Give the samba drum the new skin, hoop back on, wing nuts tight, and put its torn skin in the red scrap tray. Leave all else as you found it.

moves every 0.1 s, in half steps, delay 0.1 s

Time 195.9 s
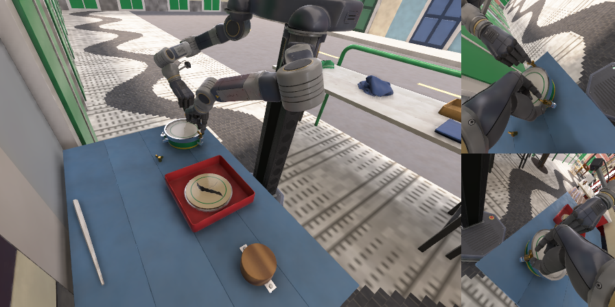C540 R455614465500600500579500439006t515532624i515563625m507544573r490540564l479540558e447567554 L475615429500600500555500417007t515469624i516438626m506456574r490460566l478461559e541536358

R501500502501456502500 L503498501500458500500e487452506
R503500501501456502500 L506500504502456499500e504506500
R504500500500454500500 L504500505502452499500e528566489
R502500499500452500500e475472452 L500498500500450500500
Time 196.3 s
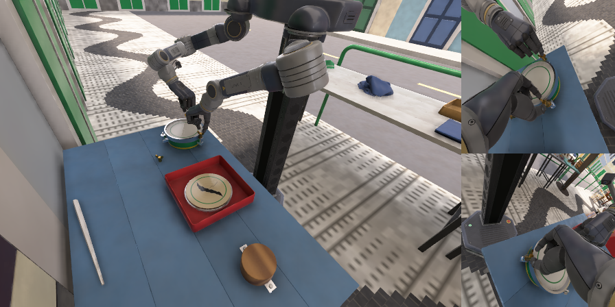C540 R455615465500600500594500465006t515532624i515563625m507544573r490540564l479540558e442565546 L476615429501600500576499436007t515469624i516438626m506456574r490460566l478461559e540528359

R502498499500450500500 L499498498498448501500
R501500502501440502500 L500500500498438501500
R501500502501418502500e480474421 L498500501498416501500
R503500501500398500500e477448405 L498498501498398501500
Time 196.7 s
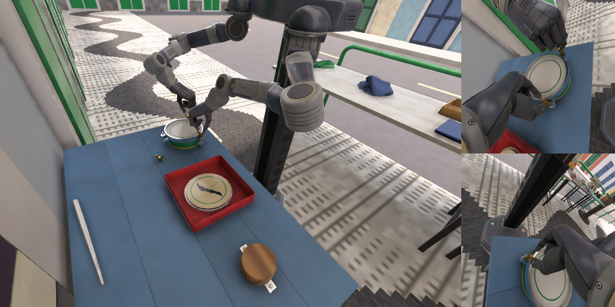C540 R455615465500600500599500513006t515532624i515563625m507544573r490540564l479540558e437560535 L476615429501600500598499480007t515469624i516438626m506456574r490460566l478461559e546549359

R503500501500392500500e480422401 L500498500498390501500
R501500502500412500500e489422419 L503500501498410501500
R501498502500456500500 L504500503498454501500
L504500503497488499500
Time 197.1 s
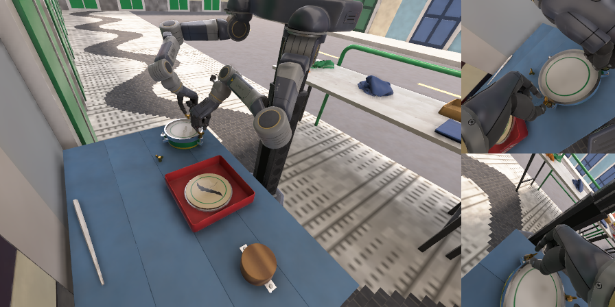C540 R455615465500600500568500574006t515532624i515563625m507544573r490540564l479540558e433546516 L475615429500600501588500547007t515469624i516438626m506456574r490460566l478461559e535572371

R501498502500500500500
hold
R503500501
R503500501 Le507510506
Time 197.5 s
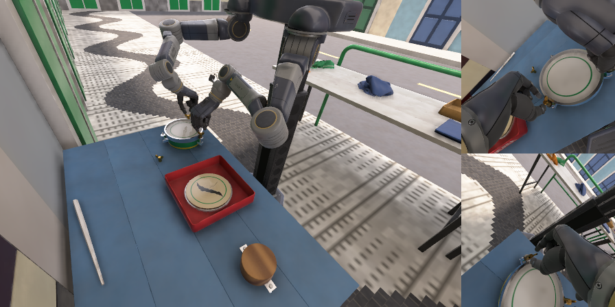C540 R455614465500600500567500575006t515532624i515563625m507544573r490540564l479540558e433545514 L475615429500600500587500549007t515469624i516438626m506456574r490460566l478461559e533573372

L501500502e521536517
Le531554528
Le533558533
Le533556537
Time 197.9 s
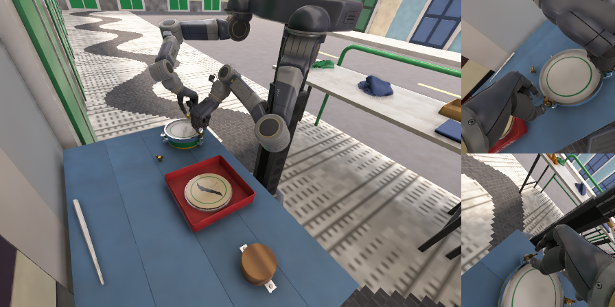C540 R455615465500600500567500574006t515532624i515563625m507544573r490540564l479540558e433545514 L475615429500600500587500549007t515469624i516438626m506456574r490460566l478461559e537580375

Le533552542
Le530550545
Le527542543
hold
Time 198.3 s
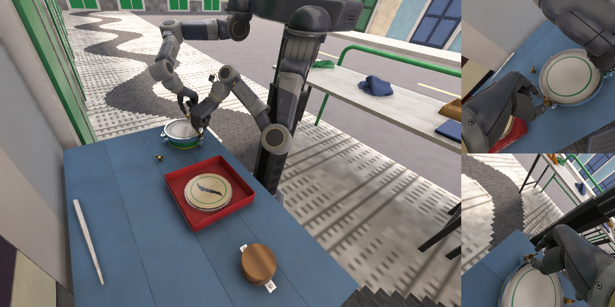C540 R455615465500600500567500574006t515532624i515563625m507544573r490540564l479540558e433545514 L475615429500600500587500549007t515469624i516438626m506456574r490460566l478461559e544592385

hold
hold
R501518502500516500500 L503518501500516500500
R501534502500538500500 L504532503500538500500
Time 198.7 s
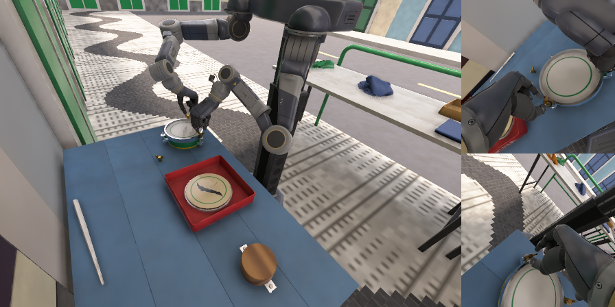C540 R455615465500600500568500573006t515532624i515563625m507544573r490540564l479540558e433545514 L475615429500600500588500547007t515469624i516438626m506456574r490460566l478461559e546594387

R501524502500568500500e501526548 L502524504500568500500
R503506501500594500500e501518572 L502508504500594500500
R502500504500602500500 L504500503502602499500
R502500504498600501500e513518593 L504500503502602499500t499500500
